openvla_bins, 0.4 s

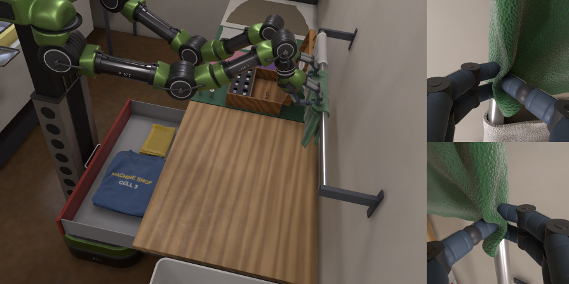R 341 -135 1218, 77 56 32, 61 -47 -64, 0, tips 0 -10 142, 12 8 145, -12 8 145. L 373 -255 1348, 89 44 15, -41 58 70, 1, tips 0 12 142, 12 -6 144, -12 -5 144. Base. Camera 2128, 9 -70 -71

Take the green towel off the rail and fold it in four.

89 109 119 122 158 99 0 128 128 128 128 128 128 128 128 128 93 107 117 124 136 119 0 128 128 128 128 129 128 128 128 128 128 128 128
